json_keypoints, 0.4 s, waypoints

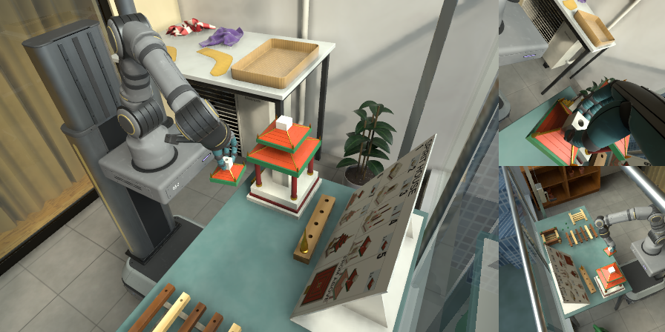R 394 -44 213, 0 -1 -100, -21 98 0, 18, tips 13 23 104, 18 54 106, 3 54 105. Camera 784 -498 708, -44 62 -66, 85 52 -8
{"arm": {"points": [394.9, -43.4, 332.6, 398.4, -62.8, 212.6, 390.5, -25.3, 212.5], "thumb": [12.5, 23.2, 104.5], "index": [18.1, 53.7, 105.6], "middle": [3.3, 54.4, 105.4]}}

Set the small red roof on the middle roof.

{"arm": {"points": [412.6, -2.6, 429.3, 414.4, -14.2, 309.3, 410.7, 9.0, 309.3], "thumb": [13.7, 30.1, 102.7], "index": [17.9, 49.1, 104.4], "middle": [3.4, 51.9, 104.8]}}
